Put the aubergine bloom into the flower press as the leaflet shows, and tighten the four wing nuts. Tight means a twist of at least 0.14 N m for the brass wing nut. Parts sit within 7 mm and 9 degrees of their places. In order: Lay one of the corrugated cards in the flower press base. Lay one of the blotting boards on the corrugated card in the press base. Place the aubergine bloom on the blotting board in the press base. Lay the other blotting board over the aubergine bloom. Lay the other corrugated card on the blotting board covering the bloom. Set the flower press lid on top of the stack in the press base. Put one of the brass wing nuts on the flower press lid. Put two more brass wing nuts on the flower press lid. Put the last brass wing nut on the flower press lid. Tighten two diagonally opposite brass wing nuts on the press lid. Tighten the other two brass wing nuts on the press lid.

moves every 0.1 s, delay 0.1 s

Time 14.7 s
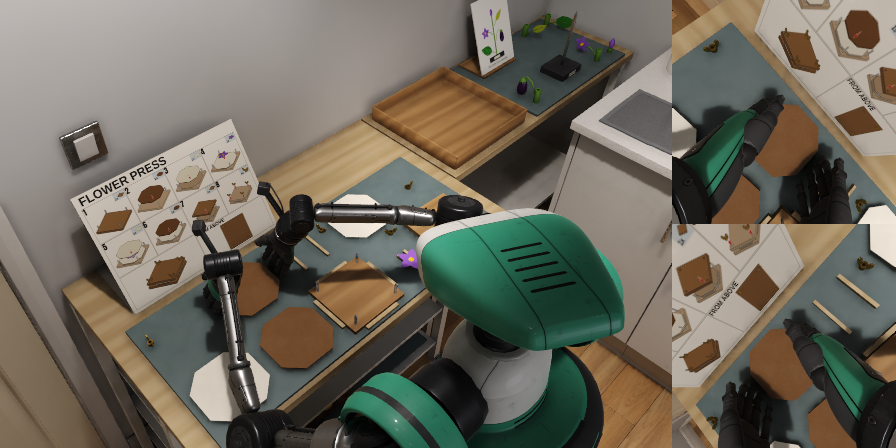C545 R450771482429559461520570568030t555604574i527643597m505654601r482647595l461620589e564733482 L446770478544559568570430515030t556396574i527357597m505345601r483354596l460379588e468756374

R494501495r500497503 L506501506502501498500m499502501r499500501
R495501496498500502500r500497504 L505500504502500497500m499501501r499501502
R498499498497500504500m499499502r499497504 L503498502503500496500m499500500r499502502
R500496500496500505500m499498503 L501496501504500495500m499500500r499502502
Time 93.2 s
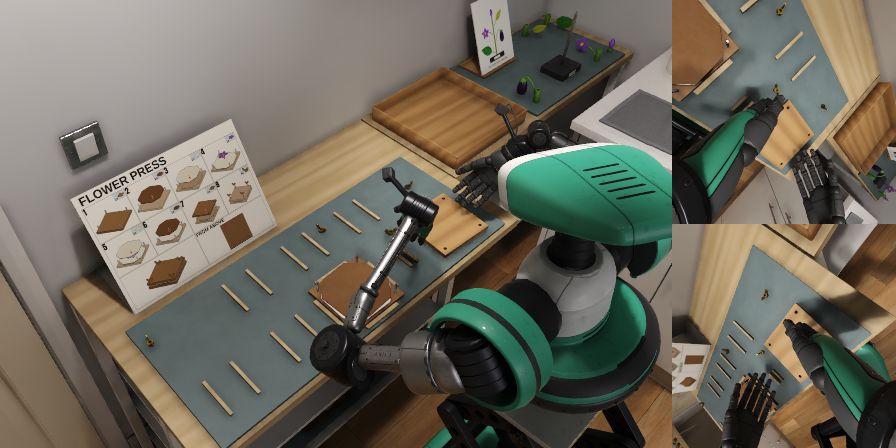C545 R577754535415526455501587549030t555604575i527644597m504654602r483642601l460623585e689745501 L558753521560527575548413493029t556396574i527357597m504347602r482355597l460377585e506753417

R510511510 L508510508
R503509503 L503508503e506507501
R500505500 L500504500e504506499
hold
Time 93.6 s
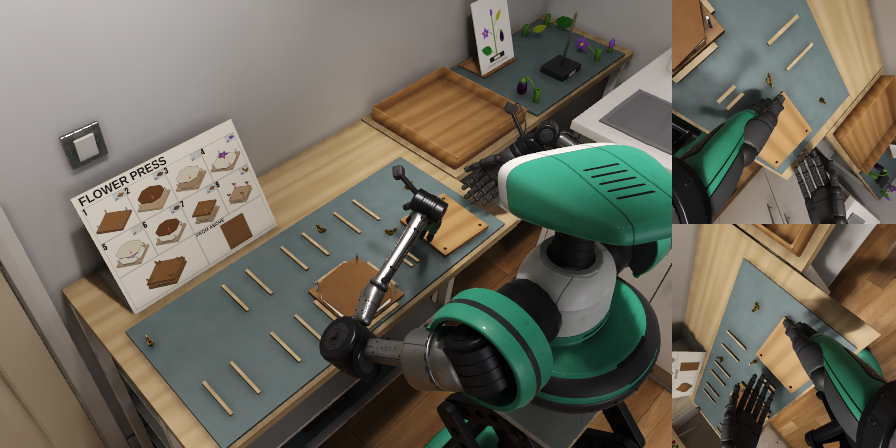C545 R581758538415526455501587549030t555604575i527643597m504654602r483642601l460623585e689747499 L562757524560527575548413492029t556396574i527357597m504347602r482355597l460377585e508755418

hold
hold
R500502499500501500500 L500502500
R500504499 L501504500
R501507499 L501508500
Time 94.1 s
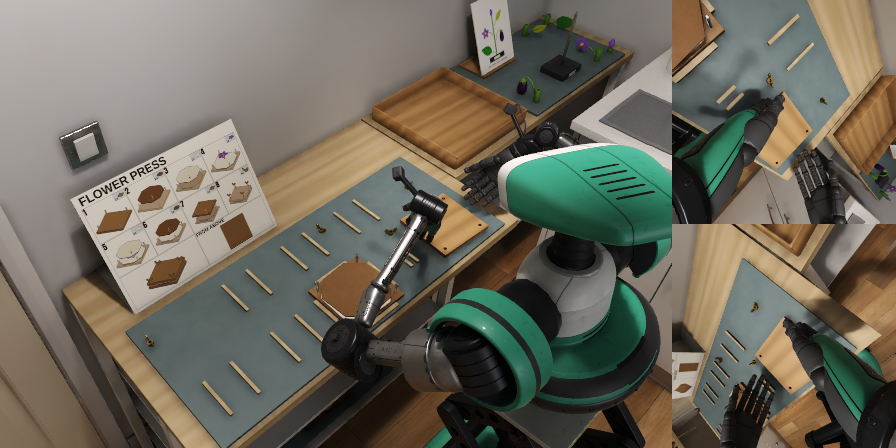C545 R581759538414527455502587549030t555604575i527643597m504654602r483642601l460623585e689748499 L562757524560527575548413492029t556396574i527357597m504347602r482355597l460377585e508756418

R501510499 L502510500e507510496
R501511498 L502511500e510513496
R500510498 L503510500e511512497
R498506498 L503506501
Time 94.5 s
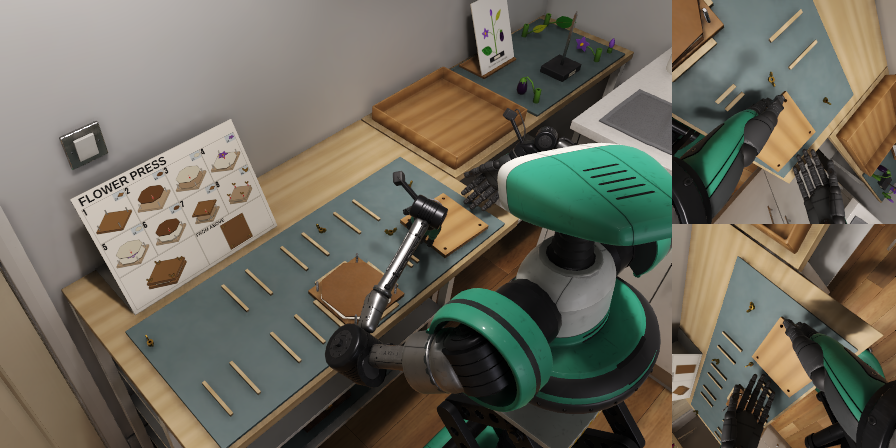C545 R582763538414526455502587548030t555604575i527643597m504654602r483642601l460623585e689749497 L562762524560527575548413493029t556396574i527357597m504347602r482355597l460377585e512760417

R497503497 L504503502
R496501496 L504501503
R495501495 L504500504
R494500495 L504499504
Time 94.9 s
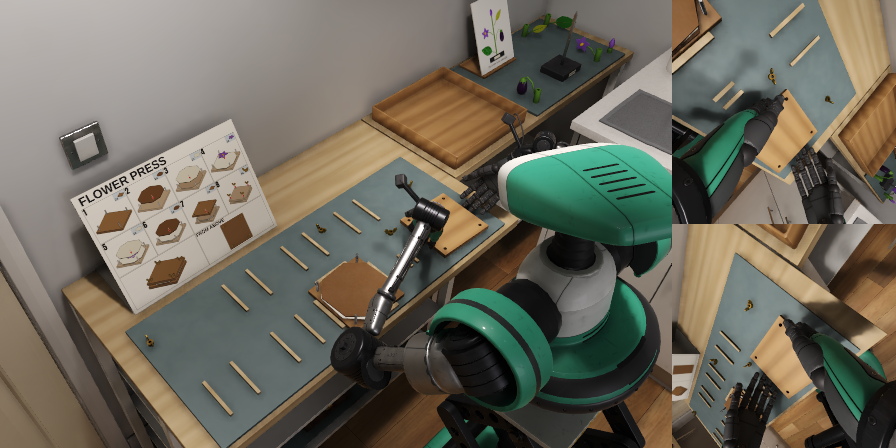C545 R580764537414526456502587548030t555604575i527643597m504654602r483642601l460623585e689749497 L564763525560527575548413492029t556396574i527357597m504346602r482355597l460377585e513760418

R494499495 L505499504
R494499495500501500500 L506500503m500501502
R494500495r499501498 L506500503m500502503r500501502
R495500496
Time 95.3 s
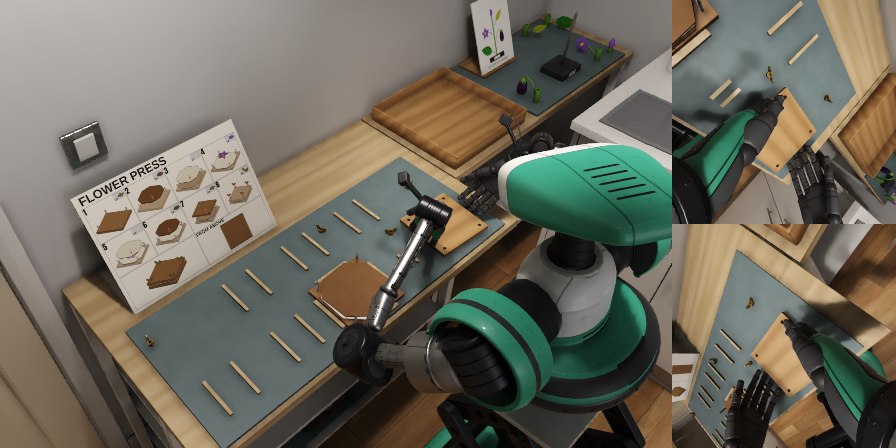C545 R579764535414528457504587550031t555604575i527643597m505655600r483646597l460623585e689749498 L565763526560528575549413493031t556396574i527357597m505343598r483352594l460377585e514760419

R496499497m500498502 L504498502m499505505r500503505
R497496497r499500499 L503495502m499506506
R498491497m500497503r499499500 L503491502m499506507r499504505
R498484497r499498500 L503483501m499504505r499504505
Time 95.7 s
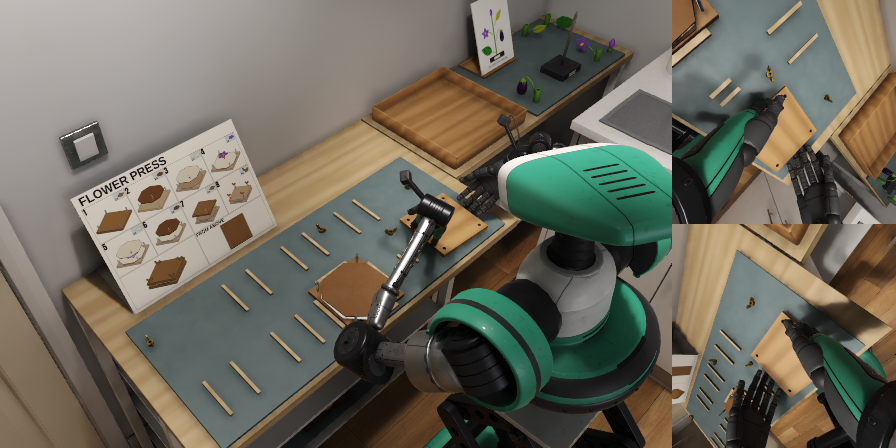C545 R578763535415529457504587550031t555604575i527643597m505656599r483647595l460623585e689748499 L565762526559529575550414494031t556396574i527357597m505344599r483352594l460377585e514760420

R496478496m500496505r499498500 L502477499m499504505r500505506
R491477491499499502500m500496505r499499499 L497476495m499506506
R485479486m500495506r499497501 L491478490502500498500m499506507r500505505
R476484477498498502500m500494507r499496503 L481484481r500504503e485498483
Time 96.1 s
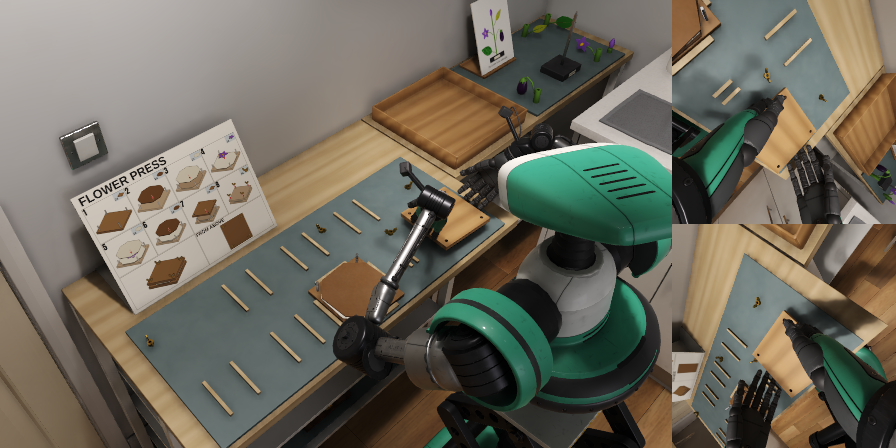C545 R576756533414529457504586550032t555604575i527643597m504658596r482649590l460623585e688745502 L564755525559529575550413494029t556396574i527357597m504346601r482355597l460377585e512757421

R469490471m500491510r499495505e493483520 L474489474502500498500m500505506r501504504e481500472
R463495465498498502500m500490512r499495507e489481523 L468494469502500498500r501503502e480502462
R461497462m500490512r499495507e482489523 L467497466502499498500r501503502e481503457
R461498461498498502500m500489512r499495508e471507521 L466499465r501502501e482502453
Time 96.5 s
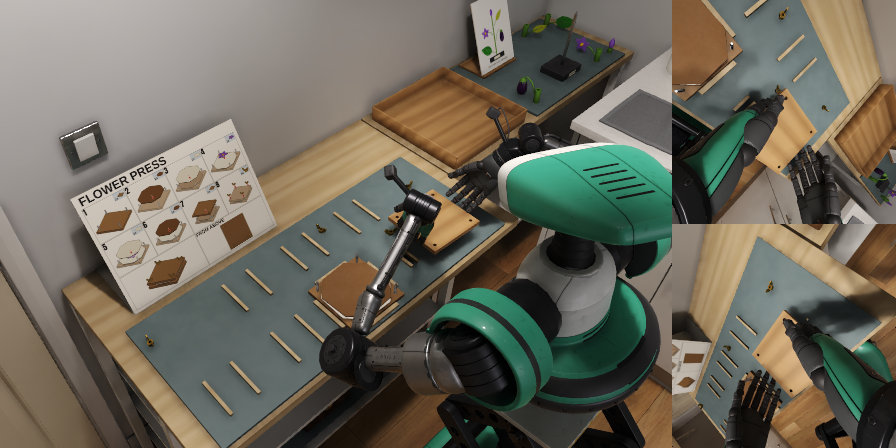C545 R565752523415530456504586550032t555604575i527643597m504657597r482648591l460623585e683738512 L552751514558529576550414495029t556396574i527357597m504347602r482356598l460377585e504757408

R460499462m499491510r499495507e461525516 L466499465m500504504r501502500e484500451
R459498462498498503500m499491510r500495507 L466498466502500498500r500501499e487497449
R459498461498498503500m500491510r500495506 L466498465r500500498e490494447
R459498461m500491510r501495506 L465499465502500498500r500502500e492490446
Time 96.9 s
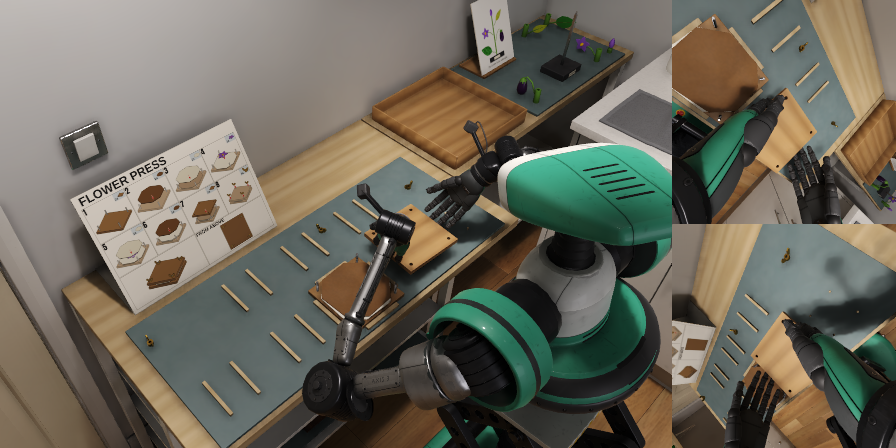C545 R550752509416529455503586550030t555604575i527643597m504655600r481646595l460623585e666748517 L537751499557529577550414496030t556396574i527357597m504345600r482354595l460377585e498755389

R459498461498498502500m500491510r501495506 L465499465502500498500m500507508r500506504e494487445
R459498462498498502500r501495506 L465499465502500498500r500504504e496483444
R460499462498498502500r501495506 L466499465502500498500
R461499462r501495506 L467500467502500498500m500508509r500503505
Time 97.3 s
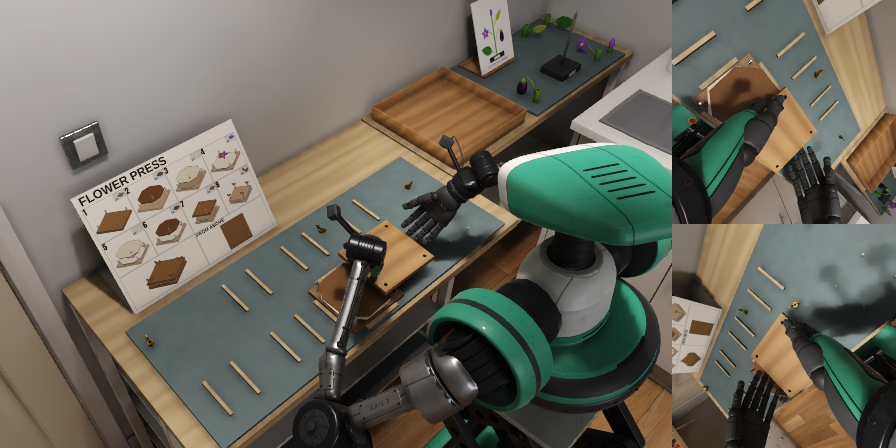C545 R534752495417529453502586550030t555604575i527643597m504653603r482644598l460623585e645756518 L521751485555529578550414497031t556396574i527357597m504344599r483354593l460377585e496748367

R464499465498498502500r501496505 L470500469502500498500m500509510
R470500471 L477501475r500504506
R477501478m500493507 L484501483502500498500m499510511r500504506
R486502486r501497504 L492501492r500504506
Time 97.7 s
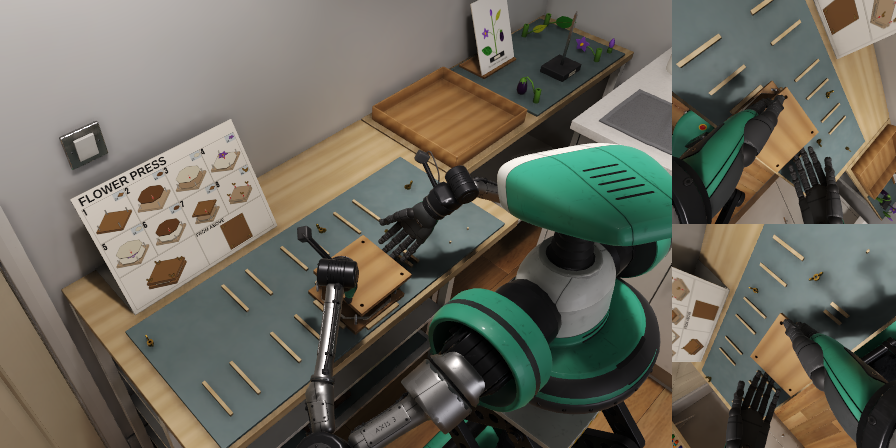C545 R522753483417530452502586551029t555604575i527643597m505653603r482645598l460623585e629759515 L509751472555529579550414497030t556396574i527357597m505345600r482354594l460377585e498737351

R493501492m499493507r501497503 L499501498m499510511r500505506
L503501501
Rm499492507 Lr500505505
R497499496 Lr500505505
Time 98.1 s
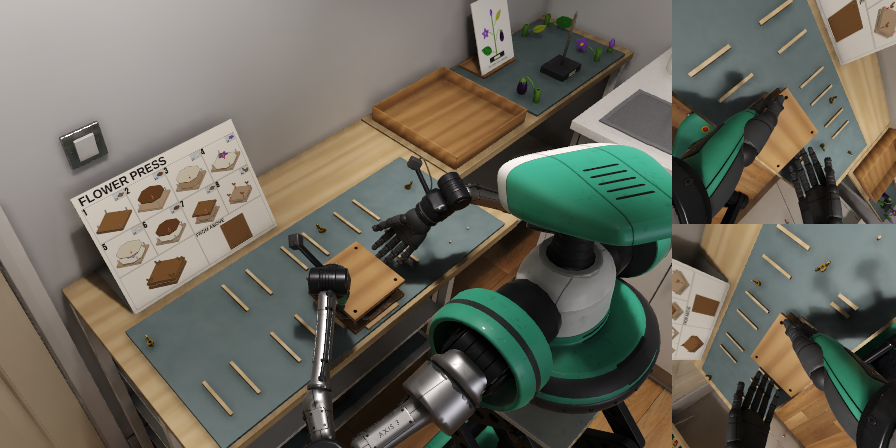C545 R520754481418530452502586551029t555604575i527643597m505653603r483644598l460623585e628760515 L507752471554530579551414498030t556396574i527357597m504346601r482354596l460377585e498736349

Rm499494506 L504499502r500505506
Rm499492507
hold
Rm499493507r500498502
Rm498493507
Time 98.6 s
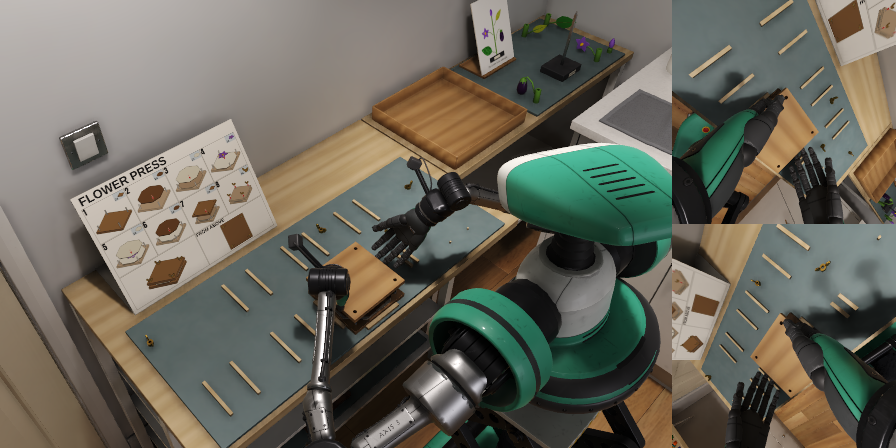C545 R520754481418530452502586551029t555604575i527643597m505651603r483644599l460623585e628760515 L507752470554530579551414498030t556396574i527357597m504346601r482355597l460377585e498735349

Rr500498501 Lm500509509r500505506
R498498496r500498500 L505499503
R499498496r500499499 L506498503
R500499496m499493508r500500498 L506499503m500509509r500504505
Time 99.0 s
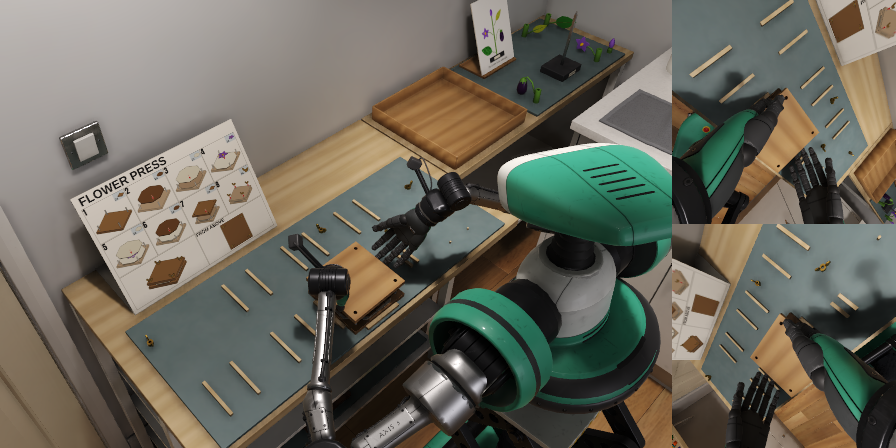C545 R520754481418530452502586551029t555604575i527643597m504652602r482645597l460623585e628760515 L507752470554530579551414498029t556396574i527357597m504347602r482355597l460377585e498735349

Rr500498500 L506499503r500505505
R499501497m499493508r500497502 L505501503r501506506
R498502497r500498502 L505502503r501507507
R498503497m500492509 L505503503r500504504
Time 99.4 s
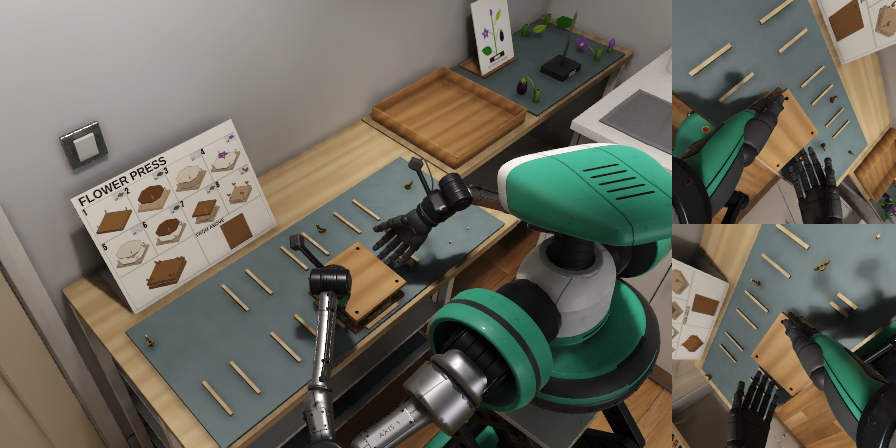C545 R520754481417530452502586551030t555604575i527643597m504655600r482645595l460623585e629760514 L507753470554530579551414498029t556396574i527357597m504347603r482356598l460377585e498736349

R498503497r500498503 L505503503m500508507
R499503497 L505503503
R498502497m500491510r500497504 L504502503502501497500
R498501497m500491510
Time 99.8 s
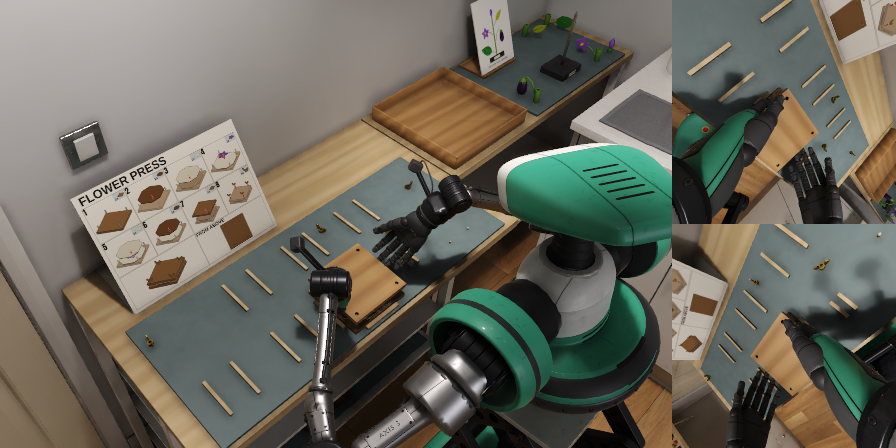C545 R520756481417530452502586551030t555604575i527643597m504655601r482646595l460623585e629761514 L508754470554530579551414497029t556396574i527357597m505347602r482355597l460377585e498736349

Rm500490510r500497504 Lm499507508
hold
Rr500497505
Rr500496505
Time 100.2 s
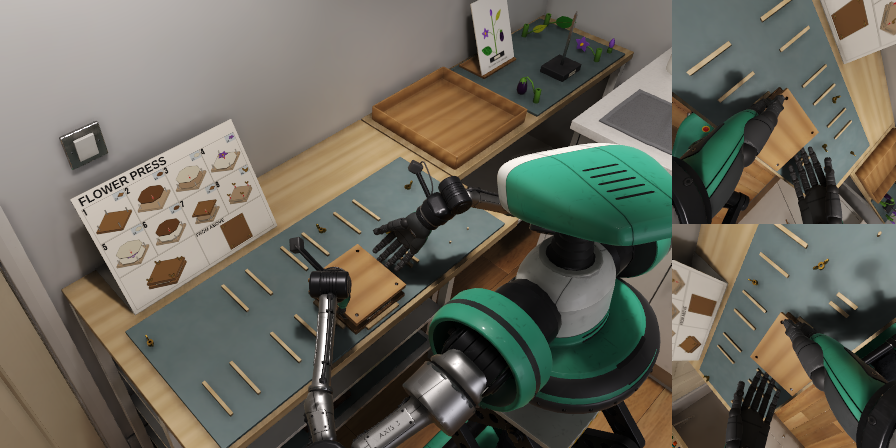C545 R520756481417530452502586551030t555604575i527643597m504654601r482645596l460623585e630761514 L508755471554530579550414498029t556396574i527357597m504347602r482355597l460377585e498736349

R498499497
R498500497r500496505 L504500502
R497501497r500496505 L504502502
R497503496 L505504502r501505505
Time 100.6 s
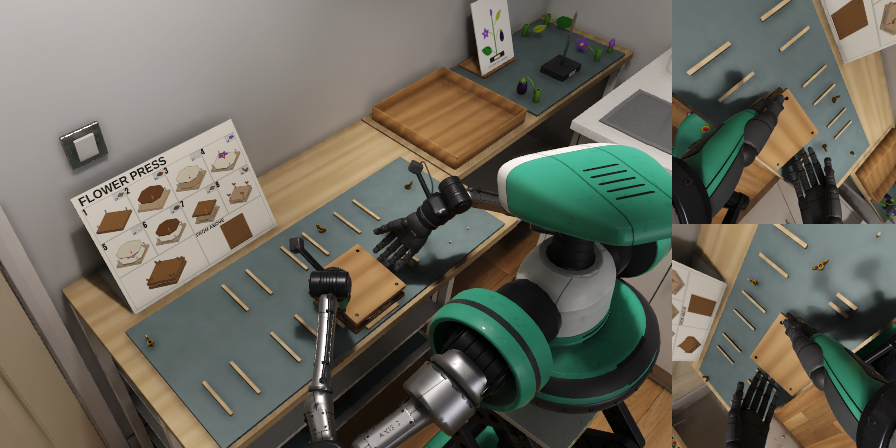C545 R521756481417530452502586551030t555604575i527643597m504653602r482645597l460623585e630761514 L508755470554529579550414498029t556396574i527357597m504347602r482355597l460377585e498736349

R498505496m501491509 L504506502
R498506497 L504507502
R498505497 L503506502
R500504499r499496505 L502504501
